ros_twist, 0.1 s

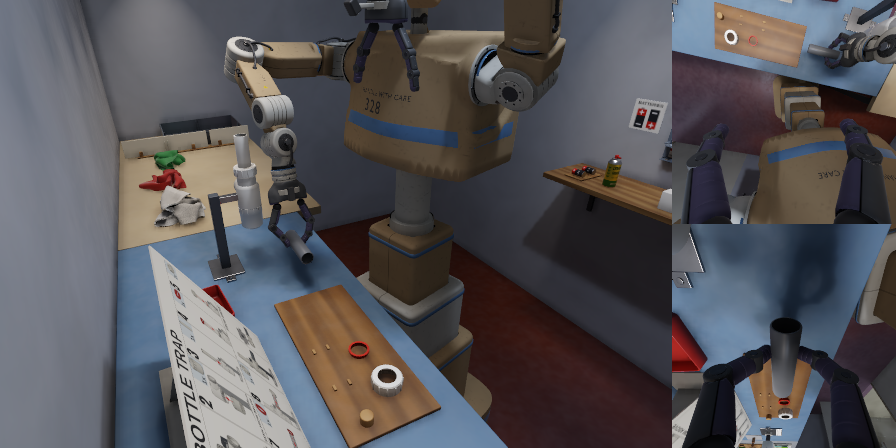R 368 -56 93, 7 25 -96, -97 26 0, 24, tips 0 -20 145, 0 21 146. L 254 126 472, 0 0 -100, 0 -100 0, 126, tips 0 75 146, 0 -74 147. Base. Camera 840 706 592, -55 -70 -46, -77 63 -3

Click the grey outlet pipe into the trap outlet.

right_twist: {linear: {x: 0.002, y: 0.003, z: -0.001}, angular: {x: 0.00, y: 0.00, z: 0.00}}
right_gripper: {position: 0.009}
right_thumb: {thumb_x: 0.000, thumb_y: 0.000, thumb_z: 0.000}
right_index: {index_x: 0.000, index_y: 0.000, index_z: 0.000}
left_twist: {linear: {x: 0.003, y: 0.004, z: -0.001}, angular: {x: 0.00, y: 0.00, z: 0.00}}
left_gripper: {position: 0.126}
left_thumb: {thumb_x: 0.000, thumb_y: 0.000, thumb_z: 0.000}
left_index: {index_x: 0.000, index_y: 0.000, index_z: 0.000}
cmd_vel: {linear: {x: 0.000, y: 0.000}, angular: {z: 0.00}}
